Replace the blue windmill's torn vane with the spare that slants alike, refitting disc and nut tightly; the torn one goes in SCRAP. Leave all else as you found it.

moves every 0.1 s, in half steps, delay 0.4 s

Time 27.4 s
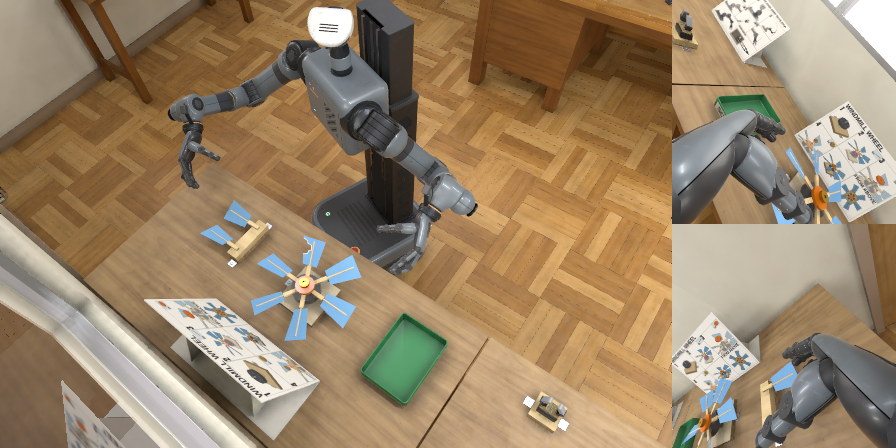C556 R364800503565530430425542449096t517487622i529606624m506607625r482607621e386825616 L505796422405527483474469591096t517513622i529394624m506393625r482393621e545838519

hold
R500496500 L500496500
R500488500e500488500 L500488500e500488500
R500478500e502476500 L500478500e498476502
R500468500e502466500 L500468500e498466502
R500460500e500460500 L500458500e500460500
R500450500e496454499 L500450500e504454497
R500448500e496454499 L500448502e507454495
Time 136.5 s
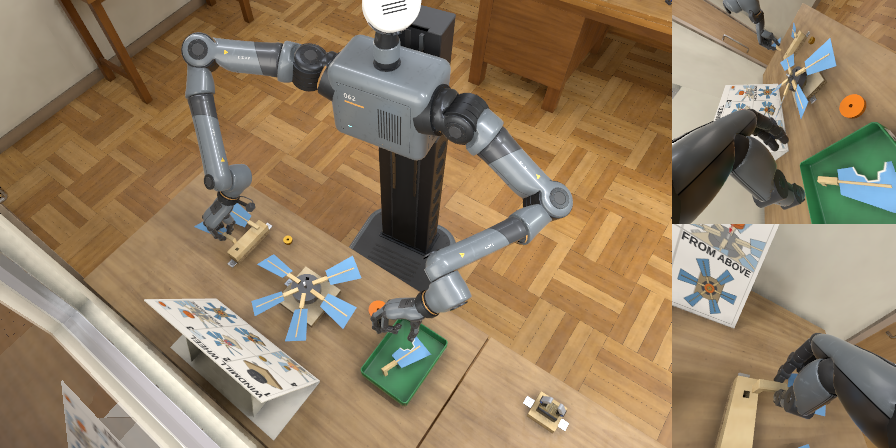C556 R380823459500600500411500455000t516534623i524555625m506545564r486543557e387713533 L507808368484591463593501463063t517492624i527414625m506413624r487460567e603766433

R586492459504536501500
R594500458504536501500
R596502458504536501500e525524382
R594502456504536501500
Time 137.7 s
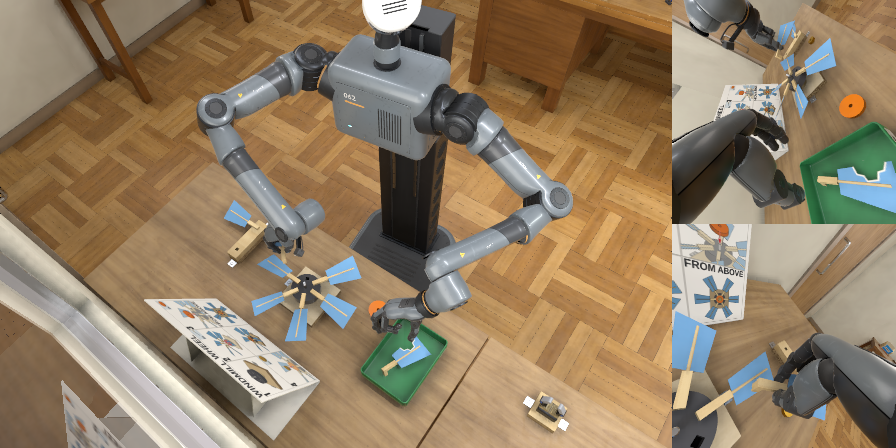C556 R430815437500600506404498528000t516534623i524555625m506545564r486543557e400723483 L507808368484591463593501463063t517492624i527414625m506413624r487460567e603766433

R515528492500512502500e524512483
R504522499e511510493
R500514502t504515495e504506497
R500504500
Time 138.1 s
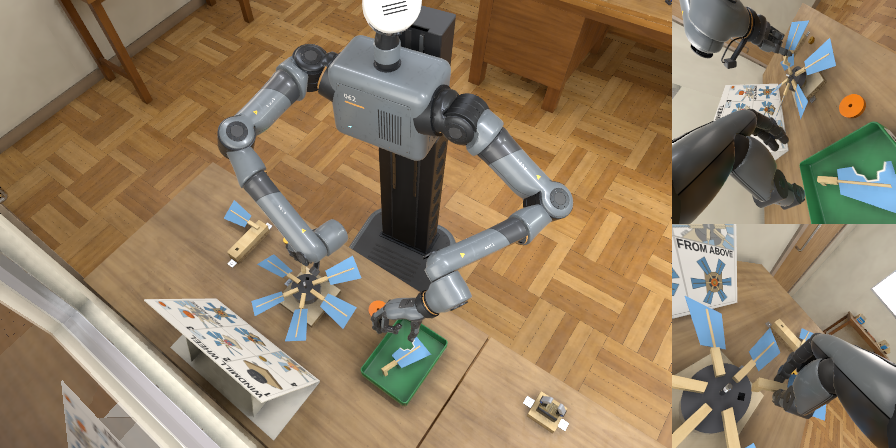C556 R445820430500600508414496550000t516534623i524555625m506545564r486543557e414732469 L508808368484591463593501463063t517492624i527414625m506413624r487460567e603766433

hold
hold
hold
R498504500
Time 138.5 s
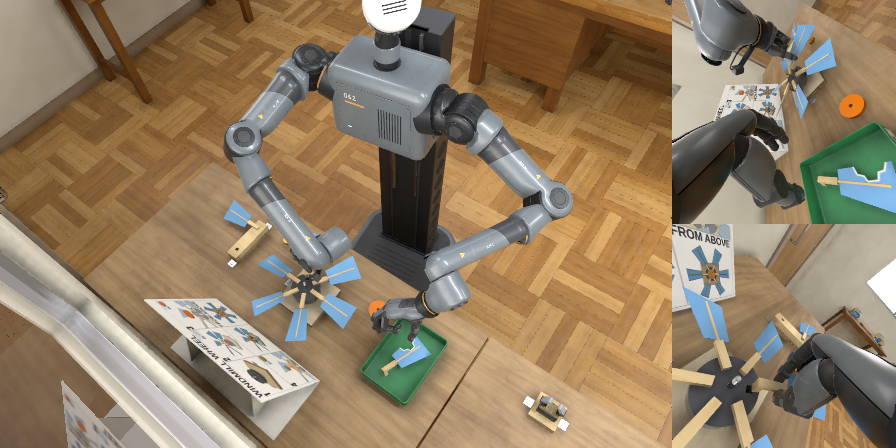C556 R446823430500600508415496552000t516534623i524555625m506545564r486543557e416733467 L507808368484591463593501463063t517492624i527414625m506413624r487460567e603767433

R498508500
R498512500
R498512500
R498510500498500500500
R498508500
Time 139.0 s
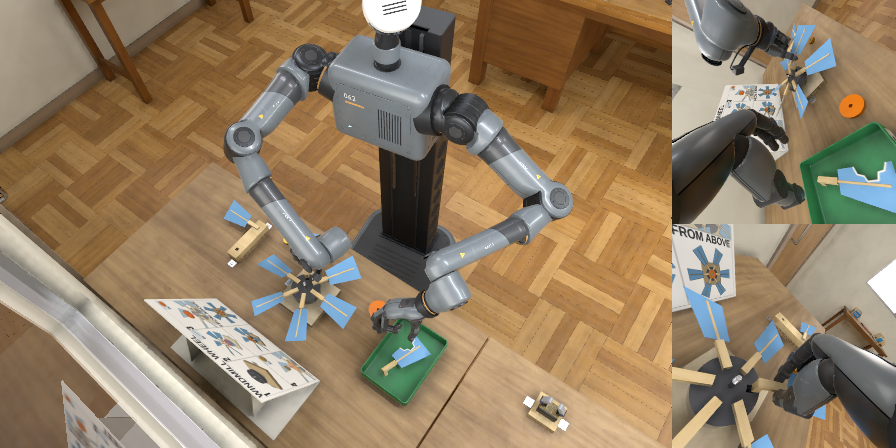C556 R446823430500600508415496552000t516534623i524555625m506545564r486543557e416733467 L507808368484591463593501463063t517492624i527414625m506413624r487460567e603766433

R498506500
R500504498
hold
R500500500
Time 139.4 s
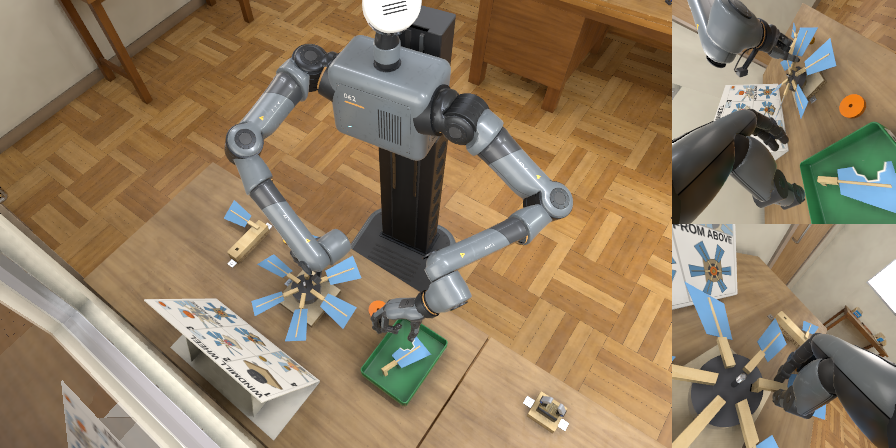C556 R445826430500600507415496552000t516534623i524555625m506545564r486543557e417735467 L507808368484591463593501463063t517492624i527414625m506413624r487460567e603766433

hold
hold
R500502500502500500500
R500506500504500501500
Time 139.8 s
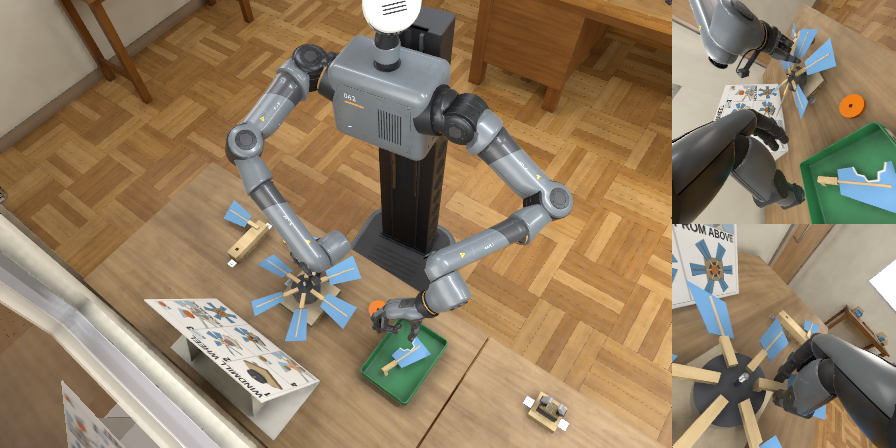C556 R445827429500600507415496552000t516534623i524555625m506545564r486543557e417735467 L507808368484591463593501463063t517492624i527414625m506413624r487460567e603766433

R500510500504500499500
R500510500506500499500
R500510500
R500508500504500499500
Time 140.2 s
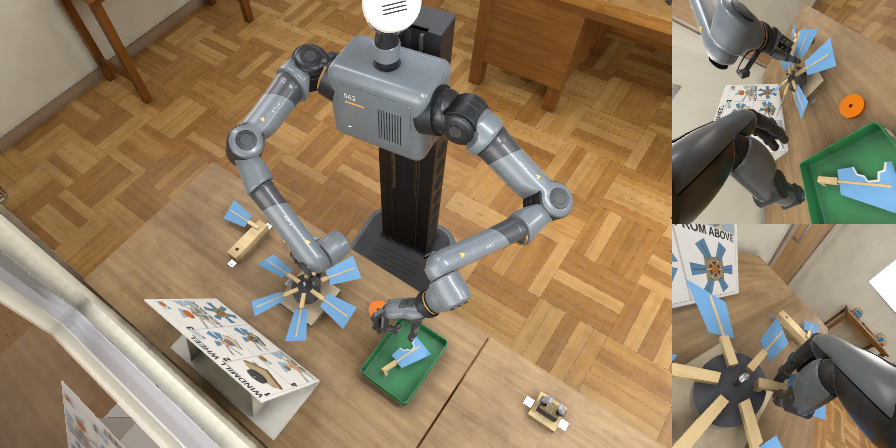C556 R445827429500600508415496552000t516534623i524555625m506545564r486543557e417735467 L507808368484591463593501463063t517492624i527414625m506413624r487460567e603766433

hold
R500500500
hold
hold
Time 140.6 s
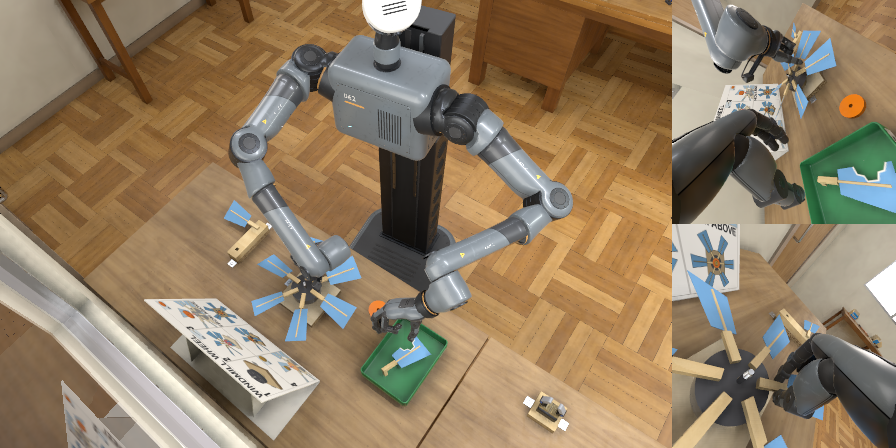C556 R445829429500599512415494552000t516534623i524555625m506545564r486543557e419737466 L507808368484591463593501463063t517492624i527414625m506413624r487460567e603766433

Rt502508498i499493497 L497506510504498499500
Rt499500500i500499500 L493514523508496497500
Rt500499500i500501500 L485524540514494498500
R500498500t500498500i500501500 L479536556521490497500
R500492500t501498500i500502500 L473546569525488493500
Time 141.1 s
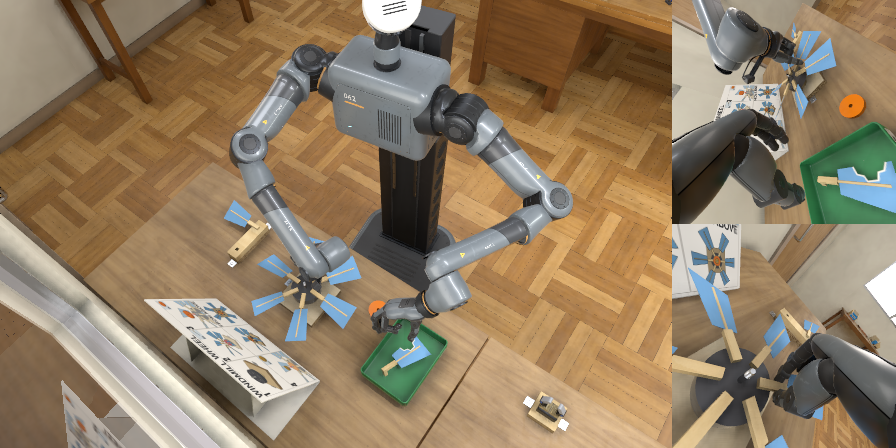C556 R445830429501599513415494552000t516534623i524555625m506545564r486543557e419738466 L507808368484591463593501463063t517492624i527414625m506413624r487460567e603766433

R500482502498500502500t501498500i500502500 L472552579529488492500
R498466504498500504500t501494500i501508500m500499504r500499504 L472554579529488492500
R495452505496502503500t501495500m500499507r500499505 L474554573527488491500
R486446514493504505500t501497500m500499507r500499505 L478550560521490493500
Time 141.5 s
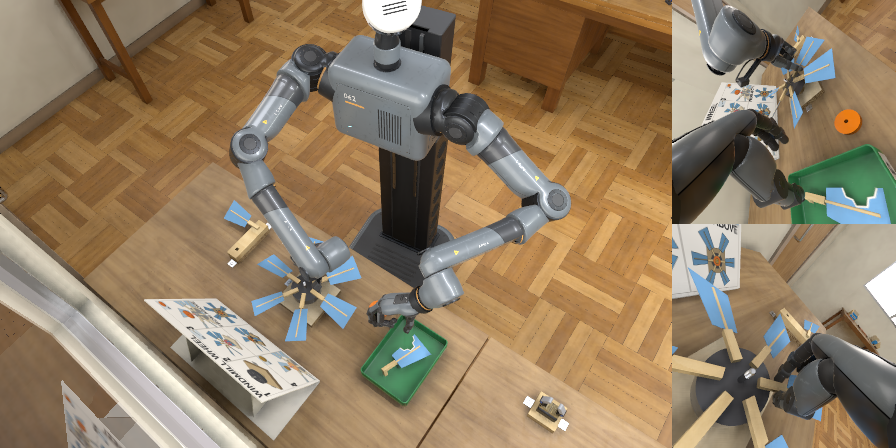C556 R445830429501599513415494552003t515532623i524557625m506545564r486543557e419738466 L505814377488595472595503469063t517492624i527414625m506413624r487460567e602769434

R471446524491504509500m500500506r500499505e469448518 L482544542515492494500
R455456539489504511500i500501500m500500504r500499504e464438530 L491532523508496497500
R441470551487506510500m500500503r500499503e456446541 L497522510
R432480558487506510500r500499502 L499512504502500500500
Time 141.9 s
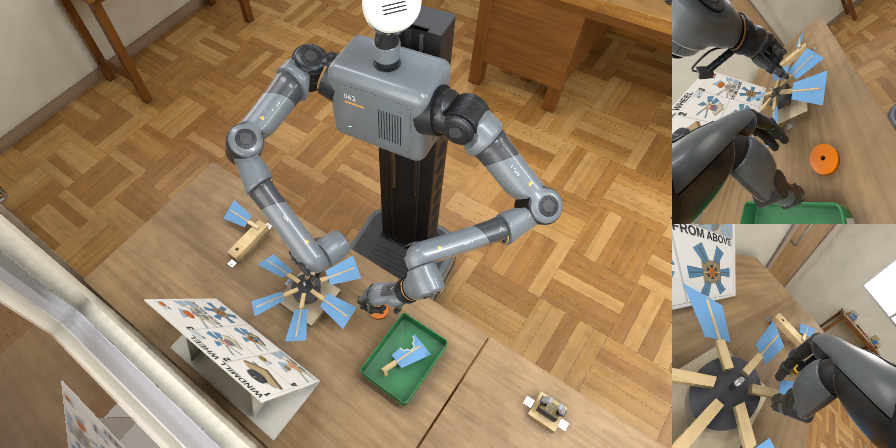C556 R444821430499600509415494553011t516526623i525565625m506543569r487542561e415731468 L498827396496600495598502480063t517492624i527414625m506413624r487460567e598776436

R426486561487506510500
R423490565489506511500
R423488565488506513500
R423488565486506512500
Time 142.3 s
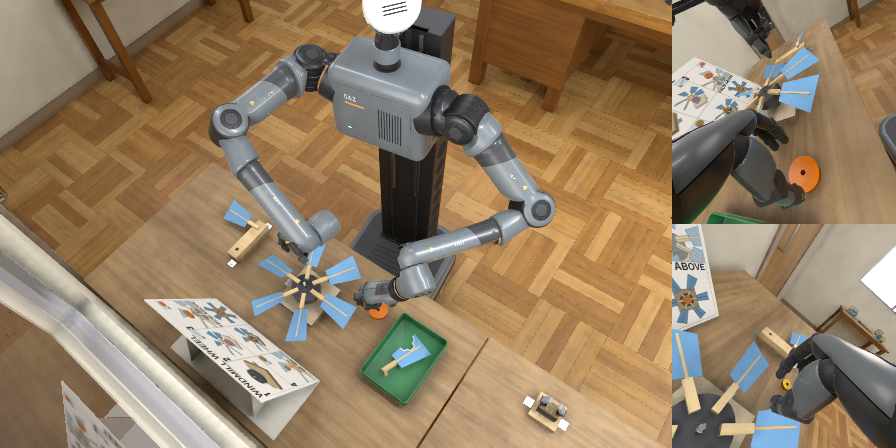C556 R433812439491600499418493556012t517526623i525566625m506543574r487540566e405719477 L497834400499600500598501482063t517492624i527414625m506413624r487460567e597778437

R423488565487506510500
R425490563487506510500
R428490561487506510500
R435490554489506509500
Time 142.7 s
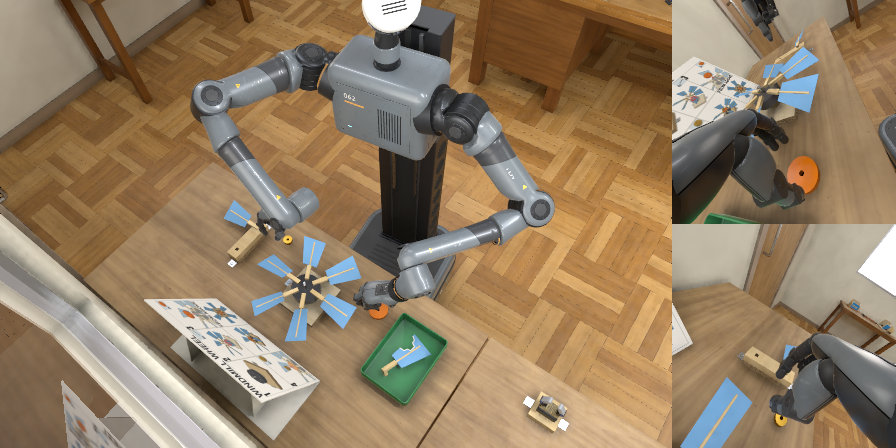C556 R416810453483598489421493560012t517526623i525566625m506543575r487540566e395713493 L496834400499600501598502482063t517492624i527414625m506413624r487460567e597778437

R446492545491504507500
R464494532493502505500
R477496519495502505500
R489498509 L500500500
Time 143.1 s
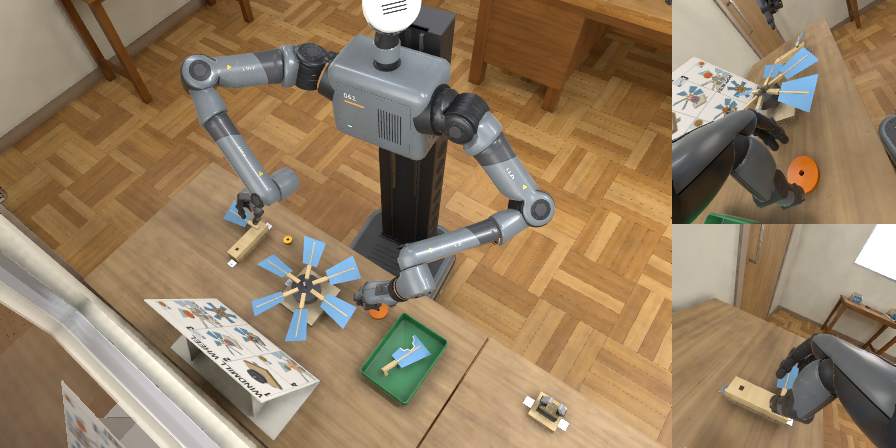C556 R401808464477595480423494564012t517526623i525566625m506543575r487540566e390709508 L496834400499600500598502482063t517492624i527414625m506413624r487460567e597778437

hold
R500500500
hold
hold
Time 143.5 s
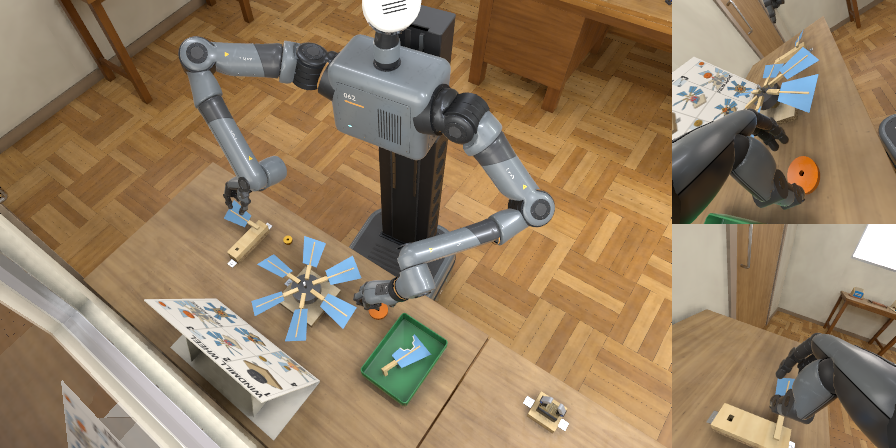C556 R392806472472593475425495566012t517526623i525566625m506543575r487540566e388707520 L496834400499600500598501482063t517492624i527414625m506413624r487460567e597778437

Rt500496501i501506501m500500504
Rt500484502i502519502m500506522
Rt500471501i503530501m500529543
Rt500468498i503529498m500552542
Rt500477496i502520496m500554524
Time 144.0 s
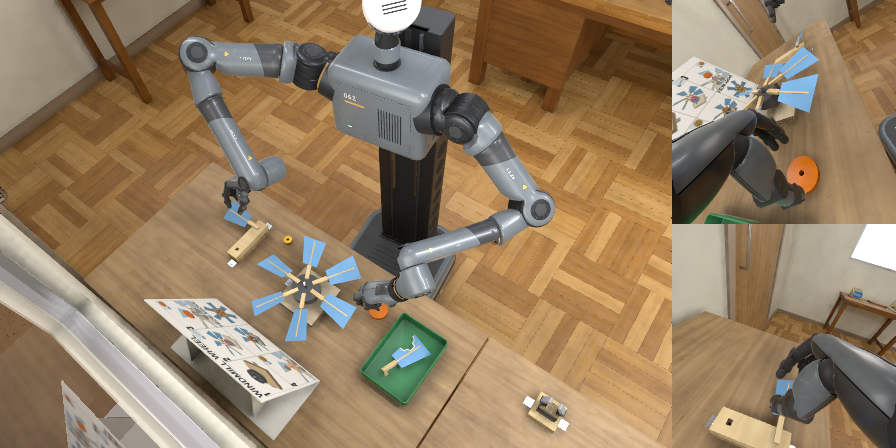C556 R392806472472593476425495566014t517525624i525568625m506543576r487540566e388707520 L496834400499600500598501482063t517492624i527414625m506413624r487460567e597778437

Rm500535506
Rm500516500
hold
hold
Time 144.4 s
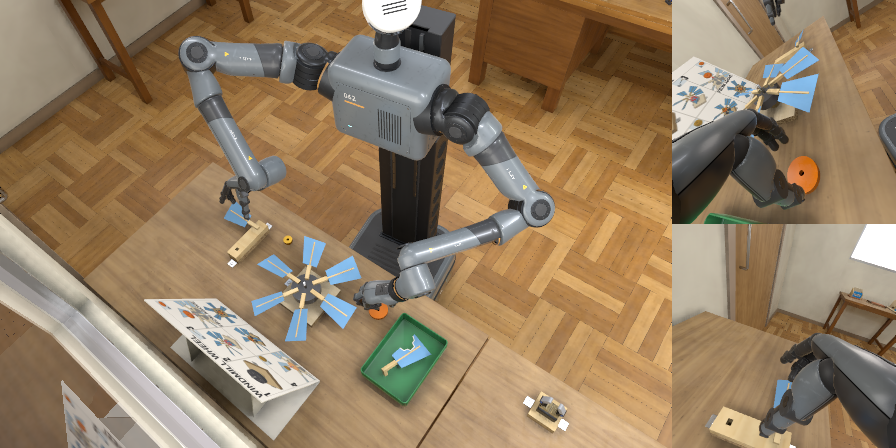C556 R392806472472593476425494566088t517492623i529602625m506591625r487540566e388707520 L496834400499600500598501482063t517492624i527414625m506413624r487460567e597778437

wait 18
L500506500
L500514500
L500524500
L500530498
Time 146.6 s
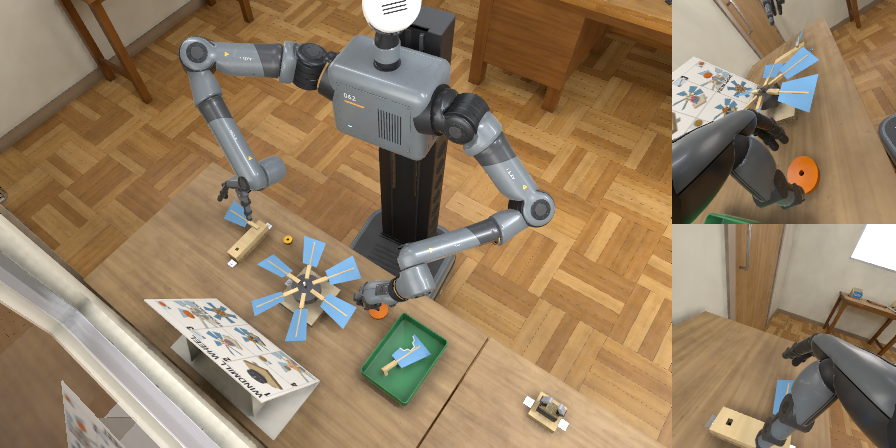C556 R392806472472593476425494566096t517487622i529606624m506607625r487540566e388707520 L496834400499600500598501482063t517492624i527414625m506413624r487460567e597778437

L500532498
L500530500498500500500
L500522500
L500514500
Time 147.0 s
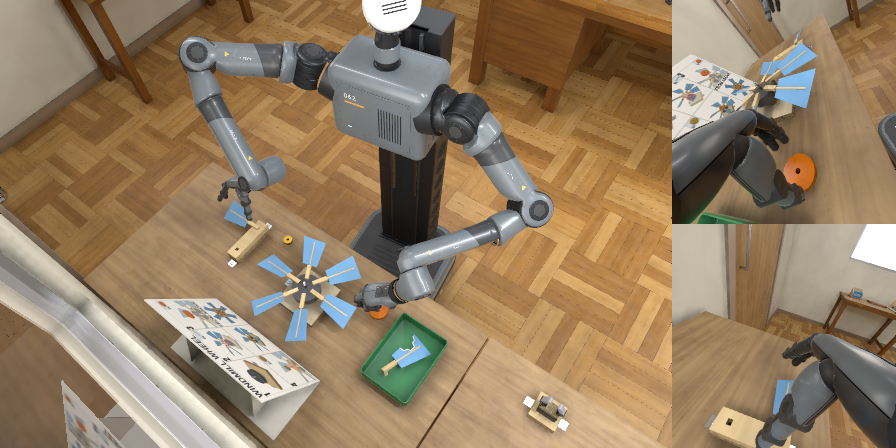C556 R392806472472593476425494566096t517487622i529606624m506607625r487540566e388707520 L496838400499600501598502482063t517492624i527414625m506413624r487460567e596779438

hold
hold
hold
hold
